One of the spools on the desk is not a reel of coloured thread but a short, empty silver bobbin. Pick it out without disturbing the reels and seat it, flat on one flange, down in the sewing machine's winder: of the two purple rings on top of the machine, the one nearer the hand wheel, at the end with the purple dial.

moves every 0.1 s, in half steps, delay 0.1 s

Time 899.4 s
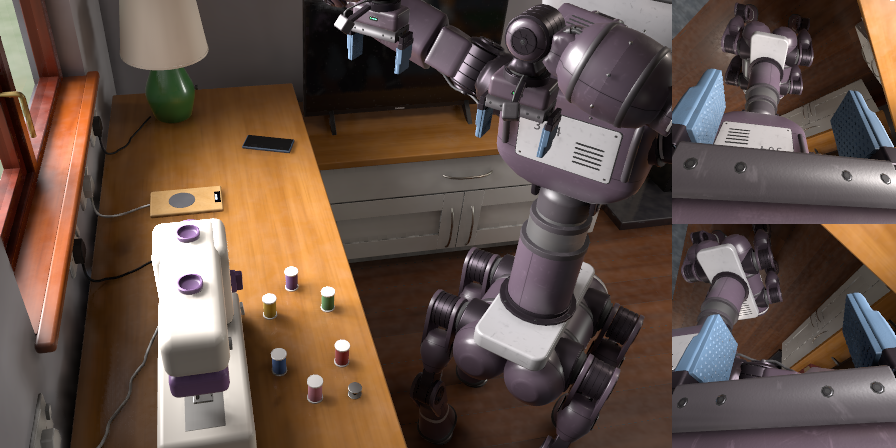C538 R520644564500600500417500555094e499630642 L571645493501600500417501556094e641618447

hold
R492502511494500501500
R477508531486500502500e518530553
R459524549475500504500e533558587
R443546557468502503500
R434566553463504503500
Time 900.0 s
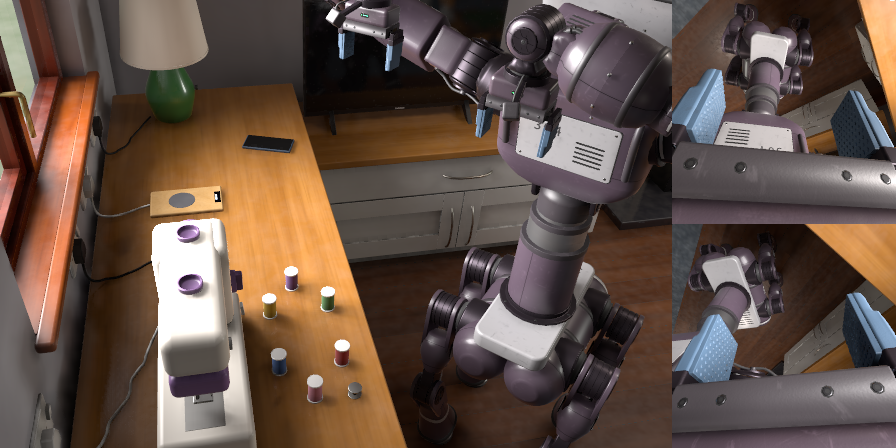C538 R514647571498599488417505555094e502636651 L571645493501600500417501556094e641618447

R433578543463506503500
R439588529463506503500e562604578
R441596516462506501500
R446600500462506501500
R450600488462508501500
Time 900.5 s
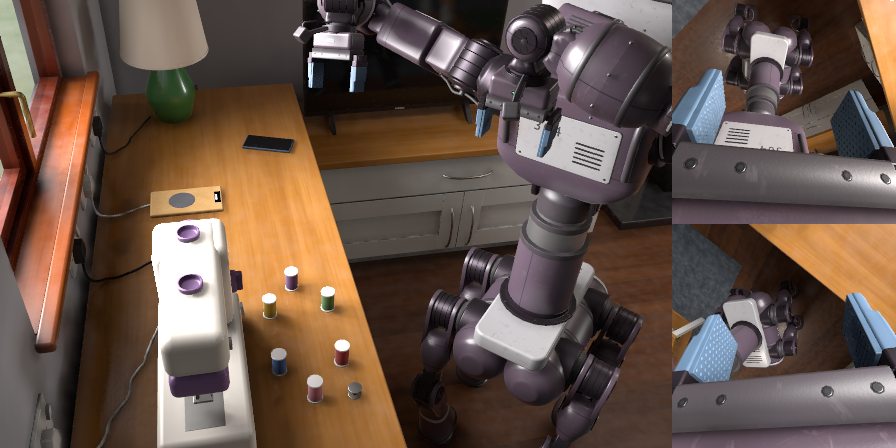C538 R498669578496590457419522554094e518660674 L571645493501600500417501556094e641618447

R457600473462508504500e542576524
R462600464464508505500e532570511
R469600452466508505500e519562501
R476596442470508503500e503548492
R481592431474508501500e485530484
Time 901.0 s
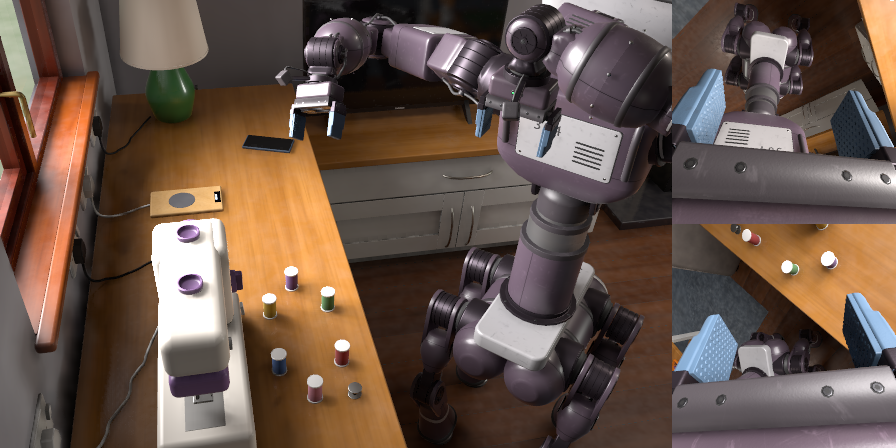C538 R489694570490573432422537550094e527679679 L571645493501600500417501556094e641618447

R488586426479510502500e470528473
R494584421484510501500
R497580416490510500490
R501576411497510498500
R505572409502512497480e444564424
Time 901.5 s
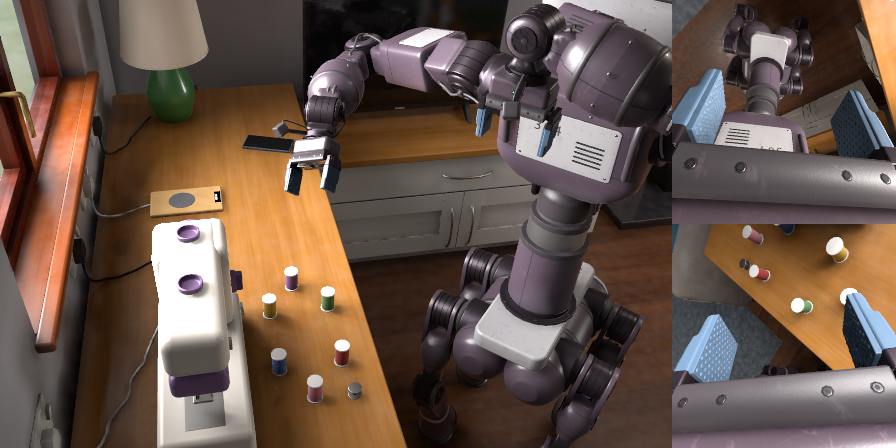C538 R487715551484562423425544550094e519689671 L571645493501600500417501556094e641618447

R509568407510512497500e445576410
R513566405514512495485e449578398
R516562405520512493500e450572386
R519560404524512491490e454566377
R523558405528512489500e459562367
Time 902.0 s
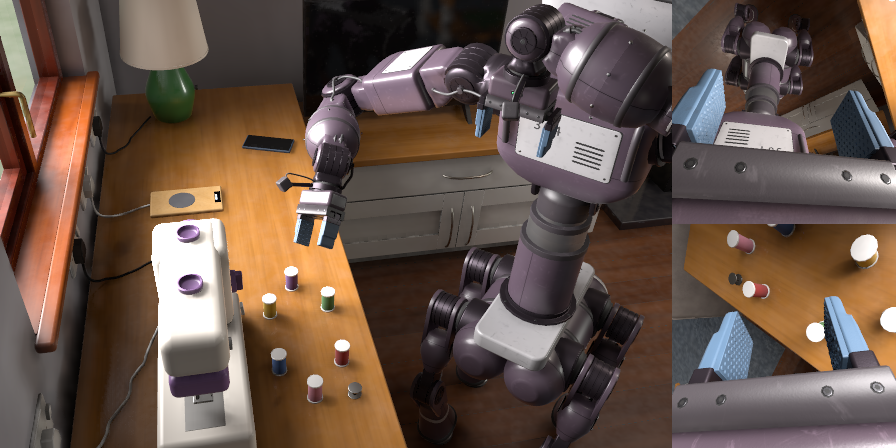C538 R490732527480570432432541561057e506707648 L571645493501600500417501556094e641618447

R524556403530510487490e465554359
R529554404534510485500e474548354
R530550405535510486500e485538349
R533548405535510486500e493530348
R533548408536510485500e503524351
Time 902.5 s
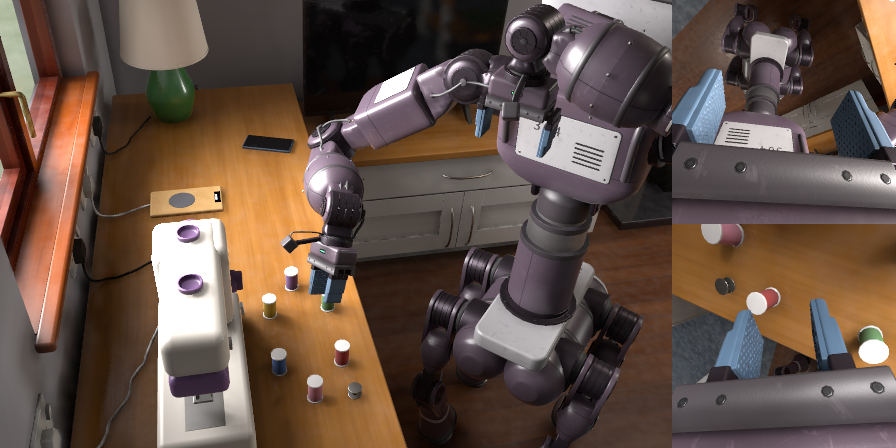C538 R496746503483588455443528577043e499720613 L571645493501600500417501556094e641618447

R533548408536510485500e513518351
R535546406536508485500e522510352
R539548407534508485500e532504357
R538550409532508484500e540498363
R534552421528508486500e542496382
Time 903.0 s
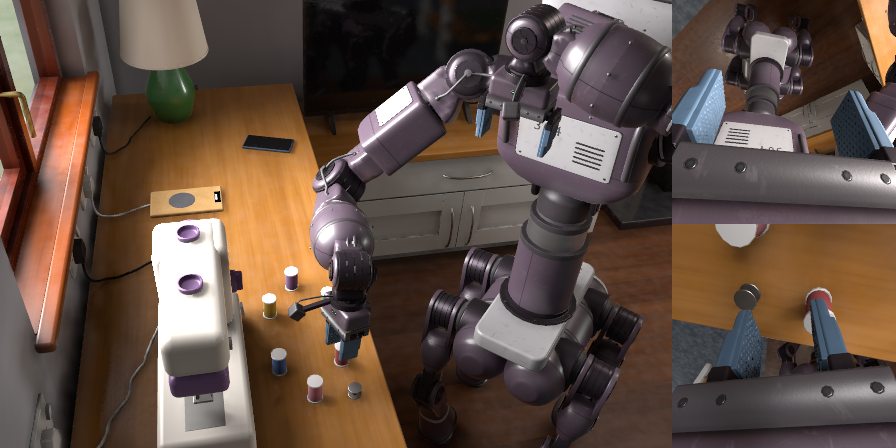C538 R505758480493599486452510587043e503724575 L571645493501600500417501556094e641618447

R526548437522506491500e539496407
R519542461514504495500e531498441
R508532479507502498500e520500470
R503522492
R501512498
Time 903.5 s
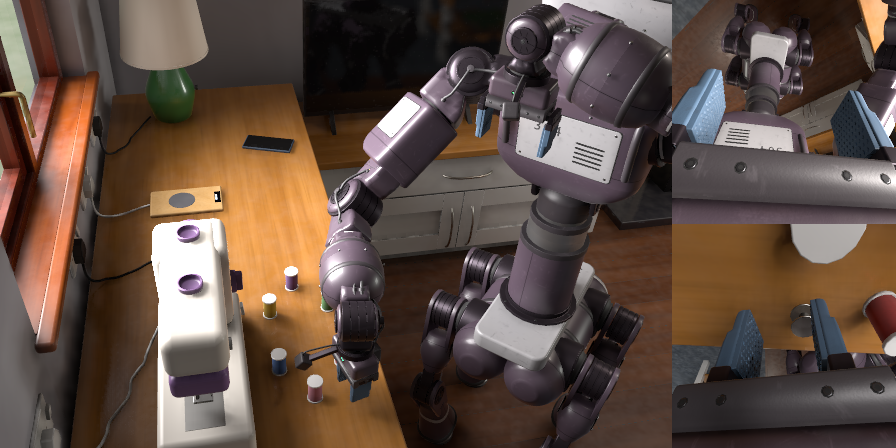C538 R510769468500600500456500590043e511723554 L571645493501600500417501556094e641618447

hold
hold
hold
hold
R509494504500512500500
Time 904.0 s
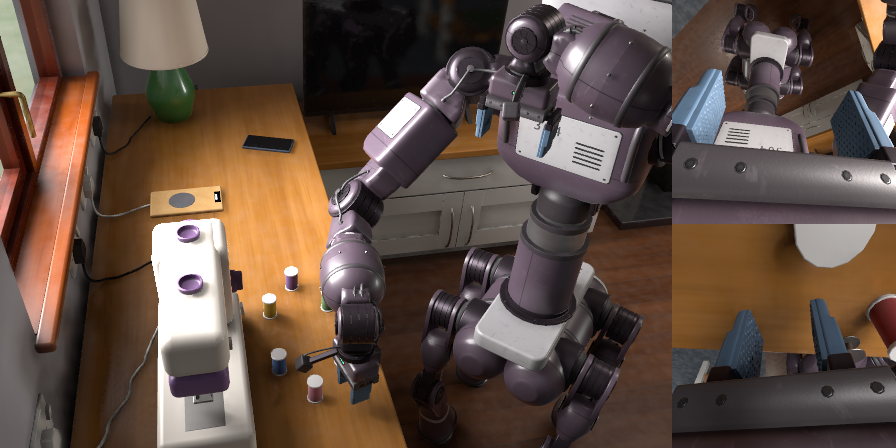C538 R510770468499600500456500590043e512724554 L571645493501600500417501556094e641618447

R517488510501526498500
R523486517501536498500
R522486524500540500500
R521490528500540500500e491508528
R516492532500542500500e487506530
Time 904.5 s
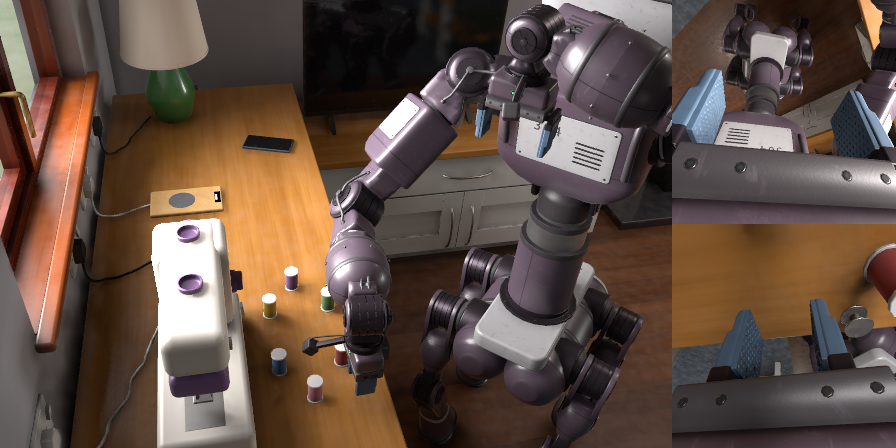C538 R515767471500600500480500598043e513726557 L571645493501600500417501556094e641618447

R512496534500542500500e482498531
R511500536500542500500e487504535
R505504536500540500500
R503508537500538500500e494510535
R498510533501530498500e483498533
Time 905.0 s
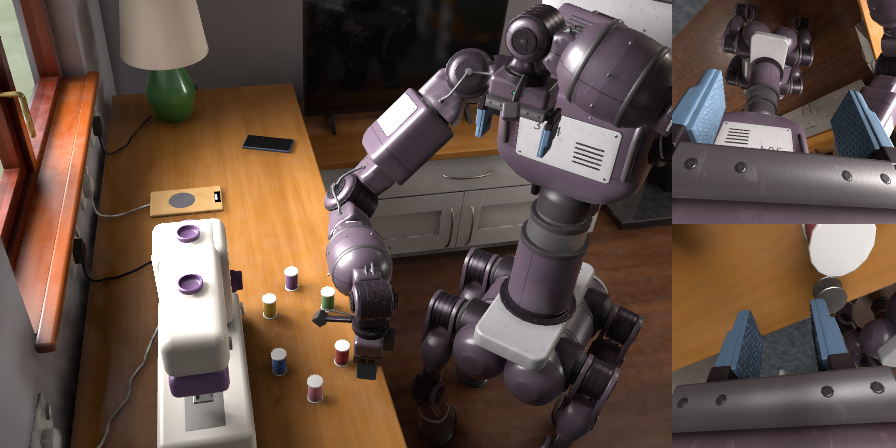C538 R517767480500600500516500599043e509727565 L571645493501600500417501556094e641618447

R495510526500518500500e485494526
R495508516500508500500e493498517
hold
R500500500
hold
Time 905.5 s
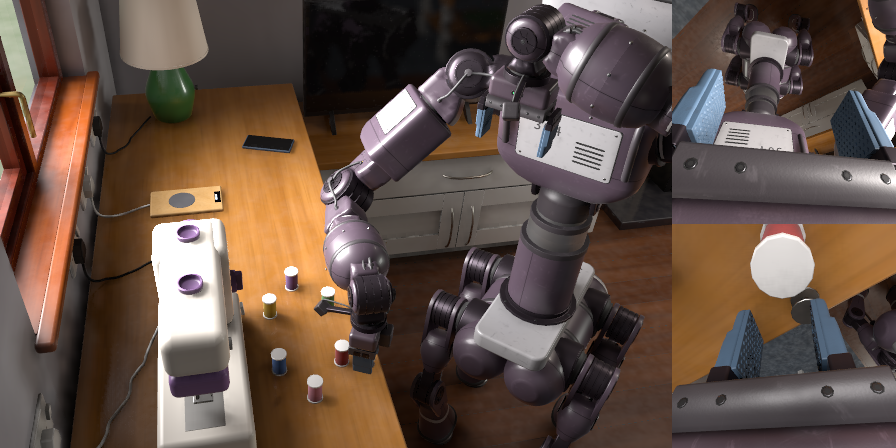C538 R517768485500600500527500596043e507727571 L571645493501600500417501556094e641618447

R500500500
R501500508
R508502523
R509510529
R507516520
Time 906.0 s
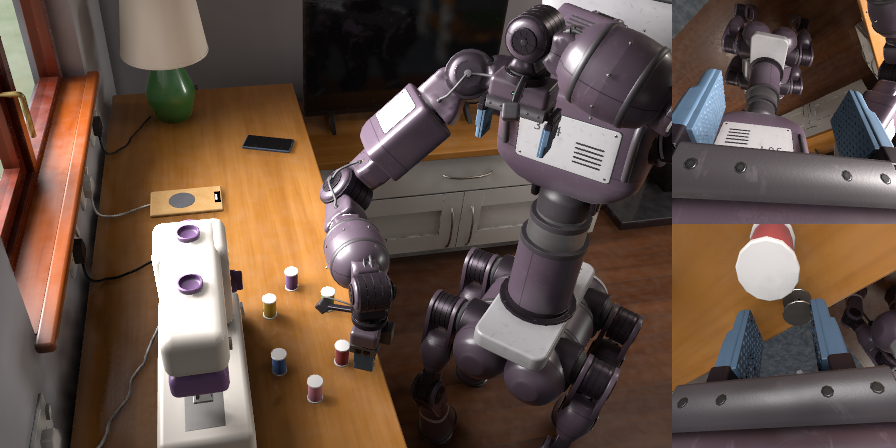C538 R518769488500600500527500596043e507728573 L571645493501600500417501556094e641618447

R504520508500500500496
R502522501
R500518500
hold
hold
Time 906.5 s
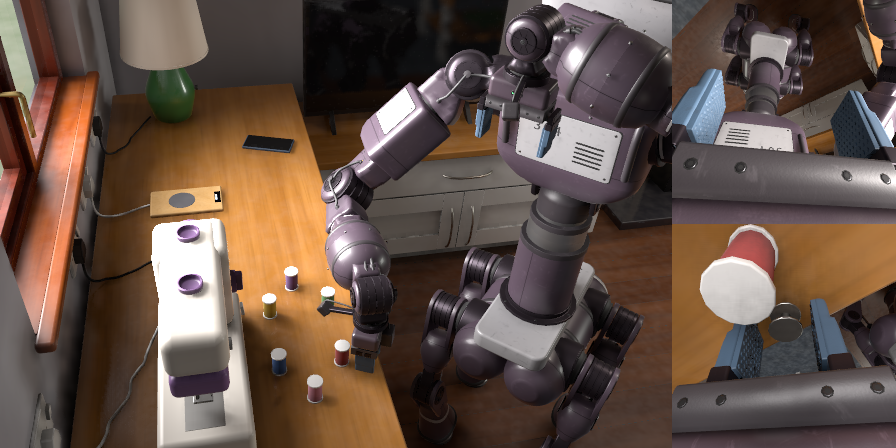C538 R518773489500600500527500596040e508729575 L571645493501600500417501556094e641618447

R502500501500500500482
hold
hold
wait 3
R500480500
R497454500
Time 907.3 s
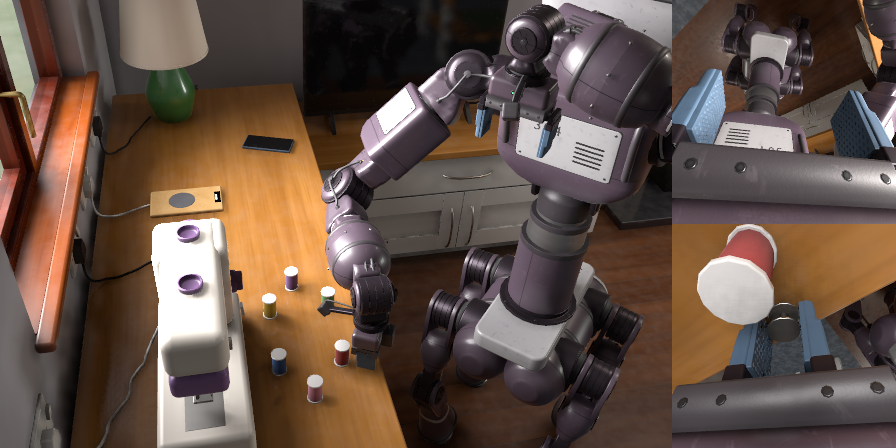C538 R518773490500600500527500596026e508729575 L571645493501600500417501556094e641618447

R493422500
R487404500e460454490
R473392503e444428491
R456394505e430402498
R442394507e433396503
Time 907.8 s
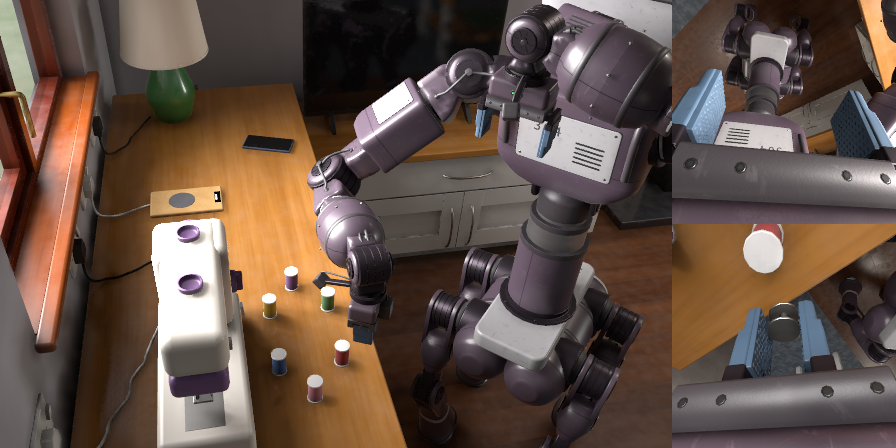C538 R515752490500600500527501596026e500720574 L571645493501600500417501556094e641618447

R436398510e441400509
R430404510501500498500e452408511
R424406511e459416515
R420408510e465412517
R419410512e473418517
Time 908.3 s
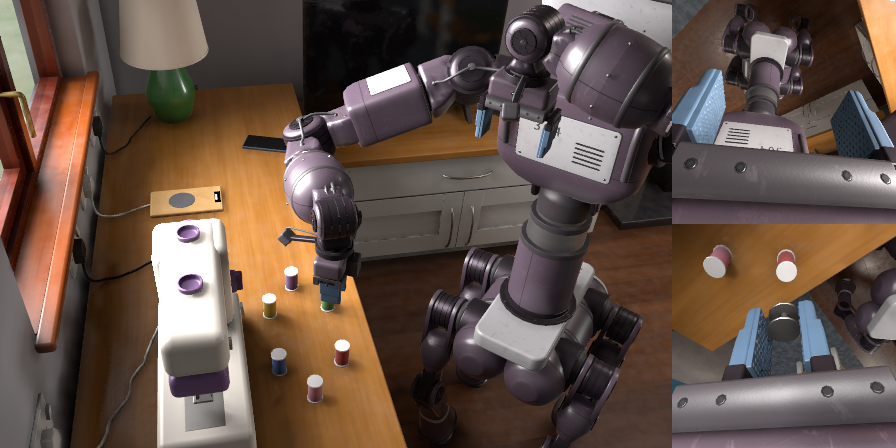C538 R498727492500600500527500596026e486696576 L571645493501600500417501556094e641618447

R414414511
R415420514e483434513
R410422513e484428511
R408422514e487434508
R406426513
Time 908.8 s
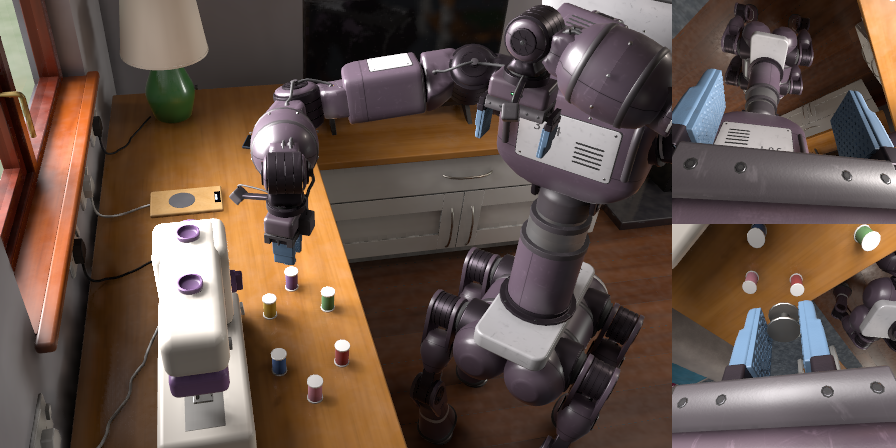C538 R476706496501600500527500596026e480677580 L571645493501600500417501556094e641618447

R403432513e495448496
R400436513e498442493
R396438515e501448486
R394448516
R392460515
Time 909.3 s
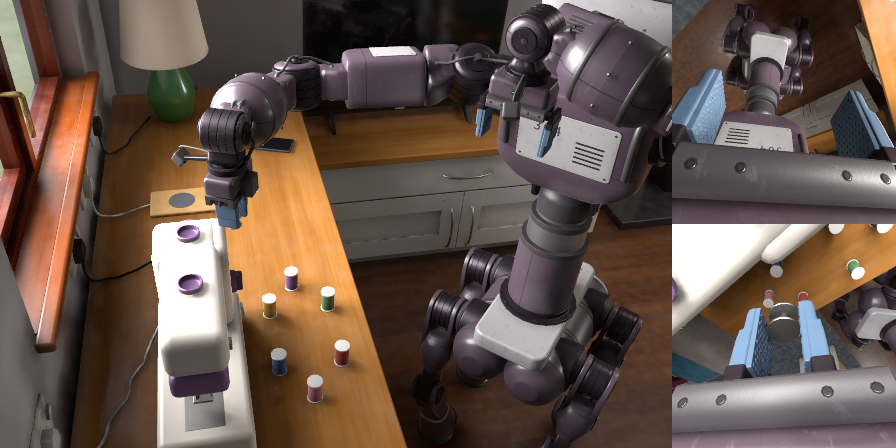C538 R451689499501600500528500596026e479664579 L571645493501600500417501556094e641618447

R403478513
R420488510
R444500508
R462504504
R482506501
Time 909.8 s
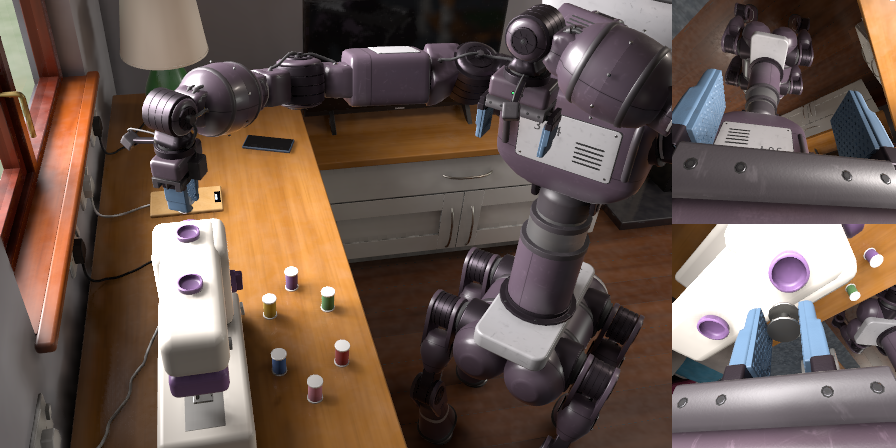C538 R431685502501600500528500596026e481658570 L571645493501600500417501556094e641618447

hold
R500502500
hold
hold
hold
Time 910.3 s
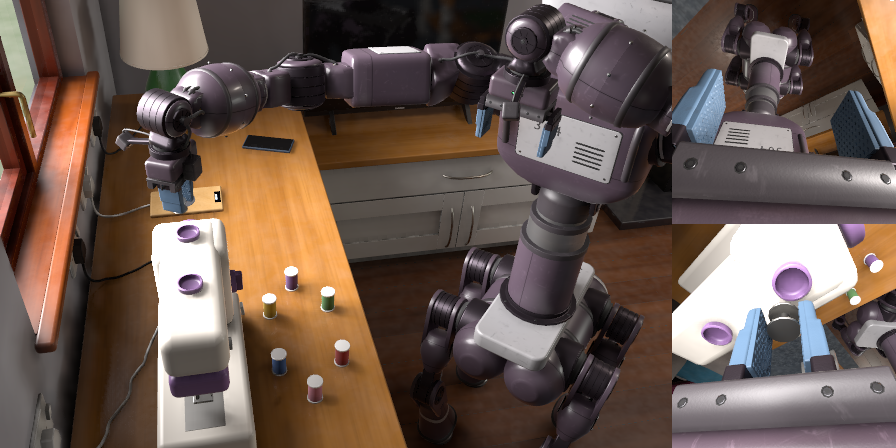C538 R429685503500600500528500596026e481658569 L571645493501600500417501556094e641618447

R505518504
R507536508
R507554510
R504558508
R504552505
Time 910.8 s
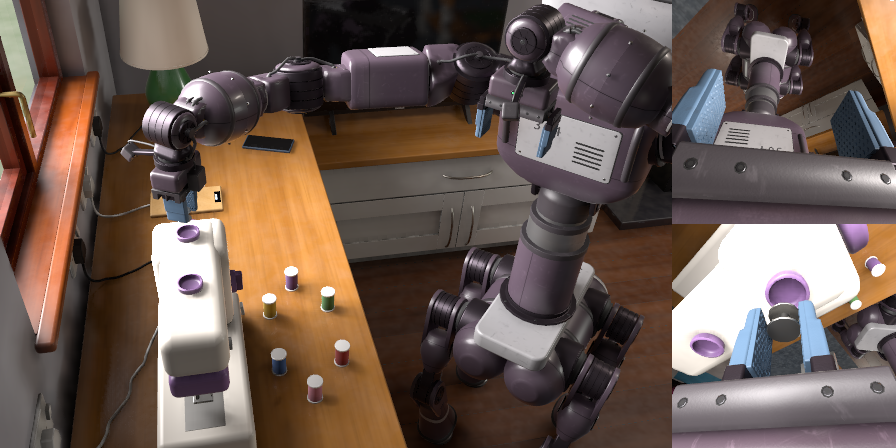C538 R430693504500600500527500596026e481661572 L571645493501600500417501556094e641618447

R502536501
R500524500
R500516500
R500514500
R500508500
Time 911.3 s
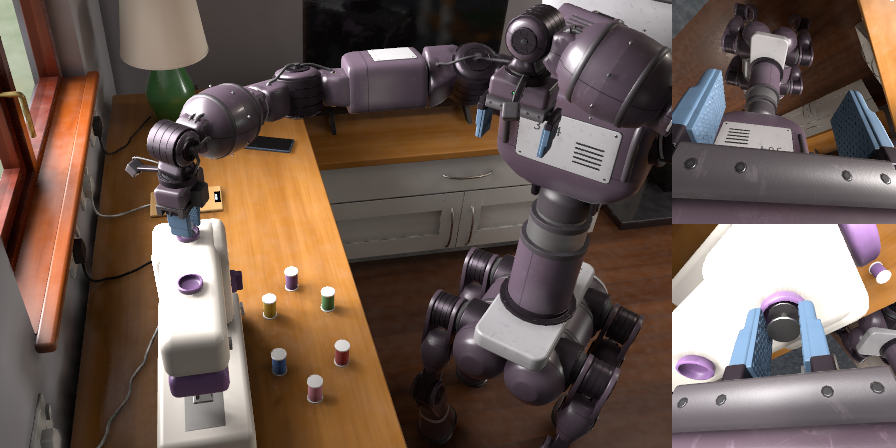C538 R431701504500600500528500596026e480665574 L571645493501600500417501556094e641618447

R500506500
hold
hold
R500500500
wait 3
R500500500500500500514
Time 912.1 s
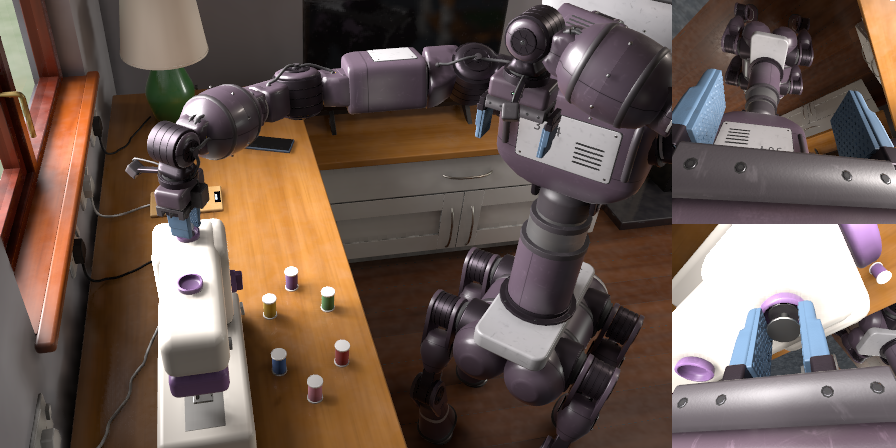C538 R431701504500600500528500596026e480665574 L571645493501600500417501556094e641618447

hold
hold
hold
hold
hold
R500496500500500500506
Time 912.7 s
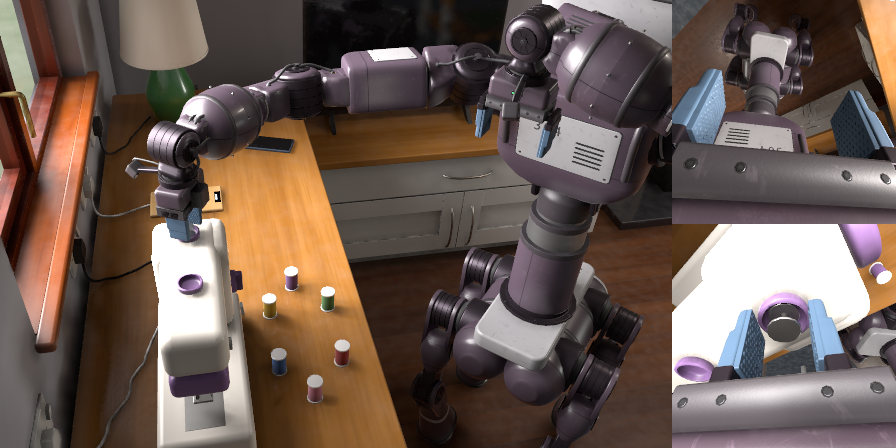C538 R431701504500600500528500596040e480665574 L571645493501600500417501556094e641618447

R500482500
R503460500500500500519
R508434496
R518416493500500500534
R529410491
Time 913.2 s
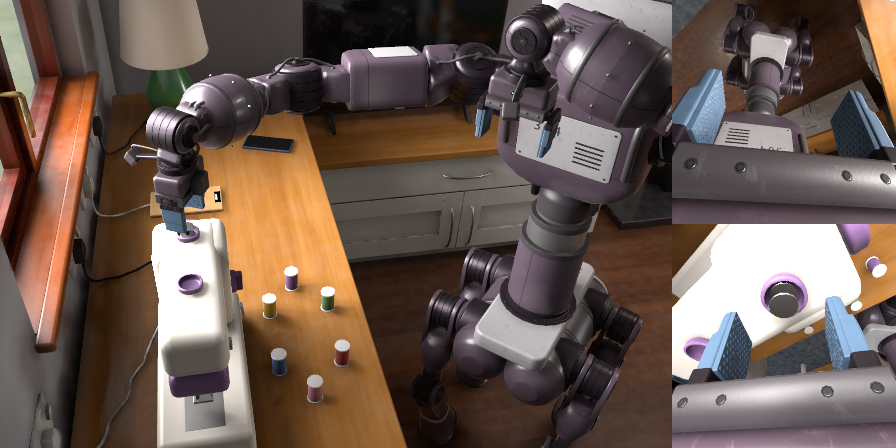C538 R431691504500600500528500596072e480662574 L571645493501600500417501556094e641618447

R537418490
R538436489
R533458489
R519480494
hold
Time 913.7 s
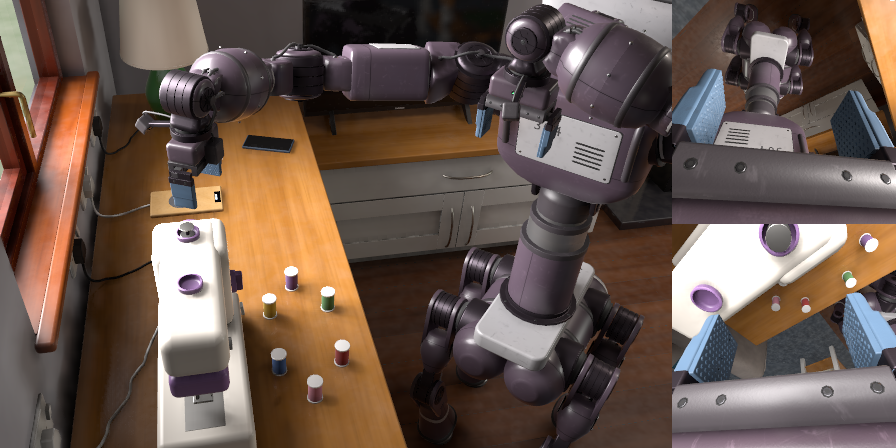C538 R440675501500600500528500596094e480655573 L571645493501600500417501556094e641618447

hold
hold
hold
hold
hold
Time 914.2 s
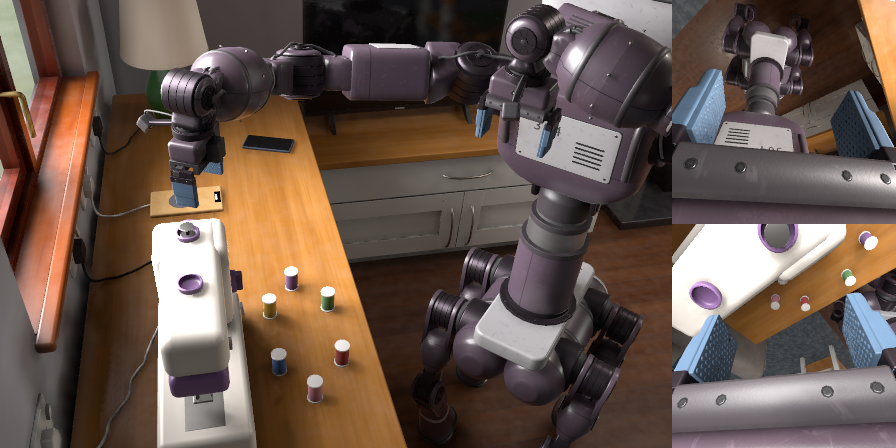C538 R440675501500600500528500596094e480654573 L571645493501600500417501556094e641618447

hold
hold
hold
hold
hold
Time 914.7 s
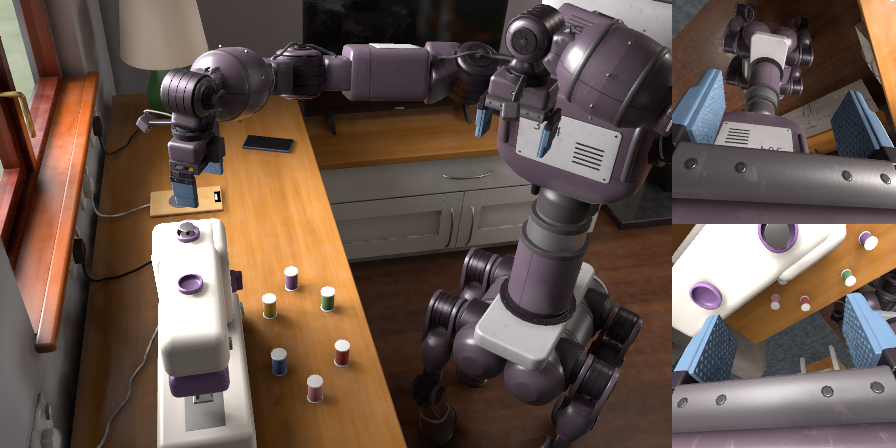C538 R440675501500600500528500596094e480654573 L571645493501600500417501556094e641618447

done
